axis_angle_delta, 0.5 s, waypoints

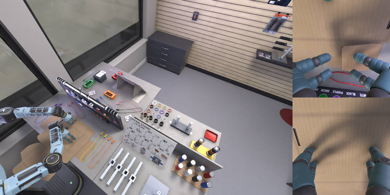R 464 -32 794, 1 0 -100, -1 100 0, 112, tips 19 -66 131, 19 67 130, -19 67 131, -19 -66 131. L 592 55 802, 17 -11 -98, 1 99 -11, 40, tips 19 30 114, 19 -26 111, -19 -26 111, -19 26 111. Base. Camera 481 -839 1930, 53 31 -79, 53 -85 3

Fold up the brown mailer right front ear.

right position: 0.0 -0.1 -1.1; rotation: -0.30 0.94 0.14 0.3; gripper: 10.2; thumb: 0.0 0.5 0.2; index: 0.0 -0.3 0.2; middle: 0.0 -0.4 0.2; ring: 0.0 0.4 0.2
left position: -1.0 4.0 6.5; rotation: -1.00 0.06 0.02 6.6; gripper: 3.8; thumb: 0.0 0.1 -0.3; index: 0.0 -0.1 0.0; middle: 0.0 -0.1 0.0; ring: 0.0 0.0 0.0
base: 0.0 0.0 0.0
